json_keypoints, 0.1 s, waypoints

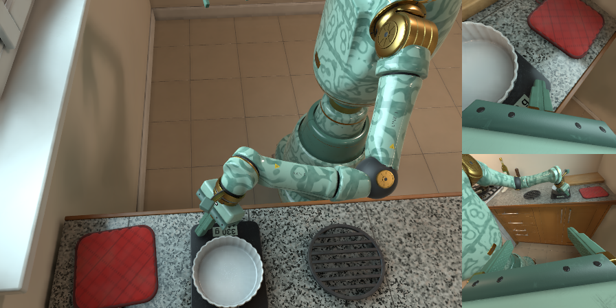R 437 -52 245, -23 87 -44, 96 28 4, 110. L 537 541 35, 50 32 -80, 52 -85 -1, 0. Camera 493 869 883, -4 -54 -84, -100 7 1
{"right": {"points": [464.3, -156.1, 298.1, 374.2, -70.1, 242.4, 498.9, -33.9, 248.1]}, "left": {"points": [476.2, 502.1, 131.6, 541.8, 532.3, 35.3, 531.4, 549.3, 35.5]}}

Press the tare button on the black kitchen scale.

{"right": {"points": [464.4, -156.6, 297.9, 374.3, -70.6, 242.1, 499.0, -34.4, 247.9]}, "left": {"points": [474.6, 501.8, 128.7, 541.4, 531.6, 33.0, 531.1, 548.8, 33.3]}}
